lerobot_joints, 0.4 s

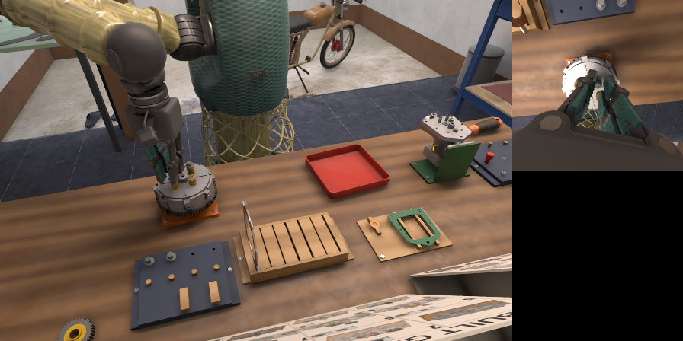R joints 135 50 49 98 -63 -84 -116, 744 -345 122, 0 0 -100, -47 -88 0, 15. Torso joints 455. Base. Camera 1266 -307 529, -73 19 -65, 29 96 -4
{"j1.pos": 135.4, "j2.pos": 49.8, "j3.pos": 49.1, "j4.pos": 97.7, "j5.pos": -62.9, "j6.pos": -83.7, "j7.pos": -116.1, "grip.pos": 13, "t1.pos": 454.9, "forward.pos": 0.0, "left.pos": 0.0, "turn_left.pos": 0.0}

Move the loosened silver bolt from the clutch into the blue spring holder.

{"j1.pos": 139.8, "j2.pos": 46.9, "j3.pos": 42.0, "j4.pos": 97.7, "j5.pos": -59.0, "j6.pos": -79.9, "j7.pos": -69.1, "grip.pos": 13, "t1.pos": 455.7, "forward.pos": 0.1, "left.pos": 0.0, "turn_left.pos": 0.0}
